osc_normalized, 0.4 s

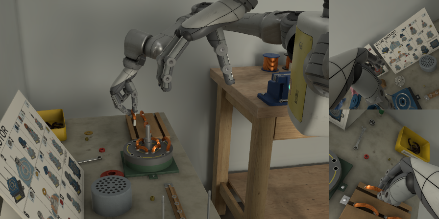R 626 -169 107, -35 -8 -93, 91 23 -36, 3, tips 17 40 135, 25 60 135, 7 59 135, -11 47 60. L 368 350 375, 0 0 -100, -92 -39 0, 104, tips 9 10 133, 25 -112 135, 6 -113 135, -11 -113 131. Base. Camera 321 1020 566, 15 -92 -35, -99 -16 0

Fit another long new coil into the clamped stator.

[-0.093, 0.146, 0.117, 0.002, 0.016, -0.449, 1.00, 0.000, 0.000, 0.000, 0.000, 0.000, 0.000, 0.000, 0.000, 0.000, 0.000, 0.000, 0.000, 0.000, 0.000, 0.000, 0.000, 0.000, 0.000, -1.00, 0.000, 0.000, 0.000, 0.000, 0.000, 0.000, 0.000, 0.000, 0.000, 0.000, 0.000, 0.000, 0.000, 0.000, 0.000]
